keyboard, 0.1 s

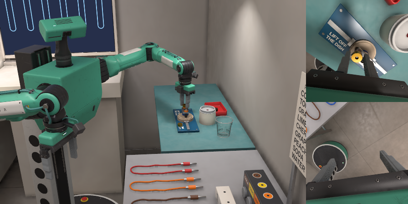R -286 557 877, 0 100 0, -38 0 -92, 110. L 155 725 1712, 0 100 0, 59 0 -80, 32. Base. Camera 812, -1 38 92, 100 2 0

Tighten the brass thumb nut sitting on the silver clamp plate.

L> q12
